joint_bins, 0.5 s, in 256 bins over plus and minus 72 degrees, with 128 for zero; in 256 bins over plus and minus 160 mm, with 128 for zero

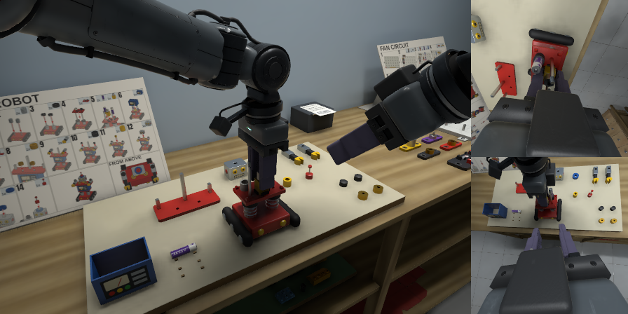R joints -52 23 -54 111 40 -6 -9, 74 -44 253, 65 27 -71, 38 -92 0, 38. L joints -2 16 -55 89 -25 -73 0, 217 29 133, 0 0 -100, -98 -18 0, 27. Torso joints 759. Base. Camera -219 195 430, 85 -23 -47, -28 -96 -4

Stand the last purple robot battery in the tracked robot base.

128 128 128 128 128 128 128 103 111 137 149 149 117 128 122 73 128 128 128 128
